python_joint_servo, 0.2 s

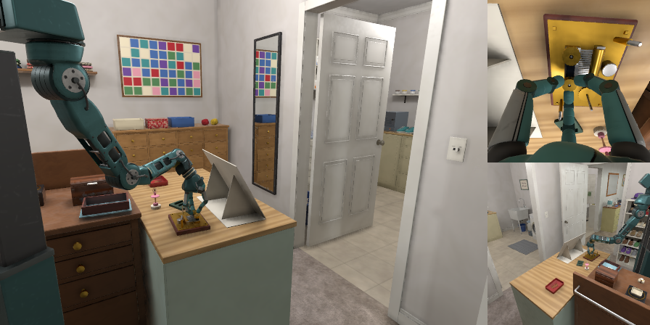R joints 3 23 77 -36 -82 -116, 537 -84 59, 0 0 -100, -39 92 0, 18, tips 0 -17 151, 16 9 152, -15 8 152. Torso joints 806. Base. Camera -422 -773 545, 88 41 -23, 43 -90 1
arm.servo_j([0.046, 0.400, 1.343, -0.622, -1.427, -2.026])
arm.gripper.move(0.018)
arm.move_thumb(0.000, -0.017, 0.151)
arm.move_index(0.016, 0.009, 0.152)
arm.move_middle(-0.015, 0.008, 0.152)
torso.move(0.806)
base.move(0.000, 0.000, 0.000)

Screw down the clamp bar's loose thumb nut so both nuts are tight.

arm.servo_j([0.037, 0.426, 1.299, -0.654, -1.477, -1.946])
arm.gripper.move(0.004)
arm.move_thumb(0.000, -0.008, 0.147)
arm.move_index(0.003, 0.002, 0.145)
arm.move_middle(-0.001, 0.001, 0.144)
